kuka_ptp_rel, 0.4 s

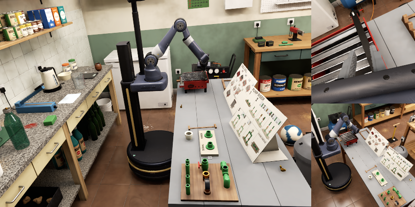R joints -2 49 94 -115 -55 -129, 502 185 183, 4 74 -67, 99 -10 -6, 30. Torso joints 586. Base. Camera 405 -1937 914, -16 88 -44, 99 13 -10

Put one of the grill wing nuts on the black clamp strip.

PTP_REL {A1 2.32, A2 -4.06, A3 7.38, A4 6.27, A5 5.64, A6 7.09}
GRIP(47.7)
